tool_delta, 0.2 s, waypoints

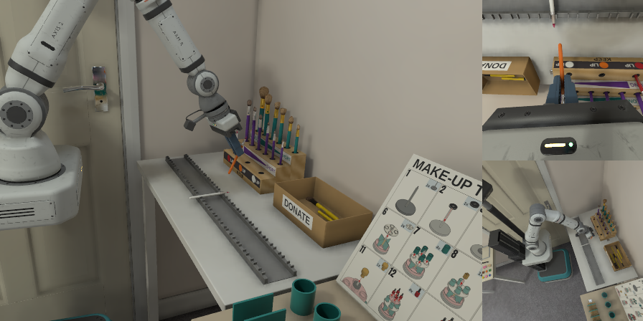R 8 388 1126, 45 88 15, -46 9 88, 6. Camera 522, 2 35 94, 100 -4 0

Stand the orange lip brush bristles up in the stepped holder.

R479535505497481501494
